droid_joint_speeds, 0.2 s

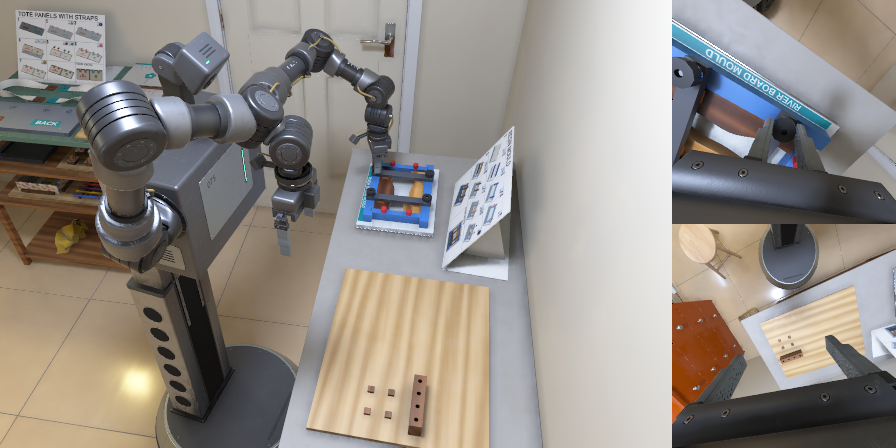R joints 161 17 -125 122 -43 52 -163, 364 -130 494, 0 0 -100, 0 100 0, 110. L joints 41 91 -69 95 -62 -2 123, 300 650 84, 0 0 -100, -48 88 0, 29. Torso joints 801. Base. Camera 735 -898 1282, -26 69 -67, 94 34 -1

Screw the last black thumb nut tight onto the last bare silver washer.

[0.00, 0.00, 0.00, 0.00, 0.00, 0.00, 0.00, 0.00, -0.01, 0.00, 0.01, 0.00, 0.00, 0.00, -0.46, 0.84, 0.000, 0.000, 0.000, 0.00]
